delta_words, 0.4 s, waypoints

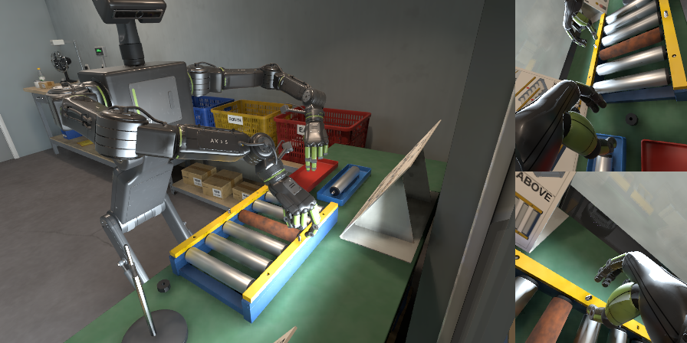R 78 448 607, 0 100 1, 79 0 -61, 38, tips 15 20 124, 24 73 126, 6 73 125, -10 40 66, -21 39 60. L 155 417 921, 1 100 0, 12 0 99, 50, tips 15 -14 124, 24 -79 126, 6 -80 125, -10 -40 66, -22 -39 60. Base. Camera 562, -3 43 90, 100 6 0

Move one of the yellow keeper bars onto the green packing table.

R down 32 near 1 open 1t500500500i500500500m500500500r500500499l500500499 L right 0 open 1t500500500i500500500m500500500r500500500l500500500 B500500500
